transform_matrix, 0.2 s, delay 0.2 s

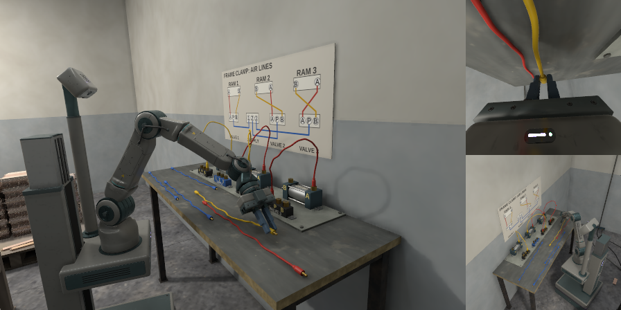R 549 -398 46, 19 -69 -70, 97 22 5, 14. Base. Camera 242 -1088 429, 27 94 -20, 96 -29 -4
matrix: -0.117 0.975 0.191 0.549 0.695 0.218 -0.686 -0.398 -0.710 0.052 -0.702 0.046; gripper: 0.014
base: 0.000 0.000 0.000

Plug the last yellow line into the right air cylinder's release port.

matrix: 0.176 0.941 0.291 0.558 0.806 0.032 -0.591 -0.332 -0.565 0.338 -0.752 0.089; gripper: 0.000
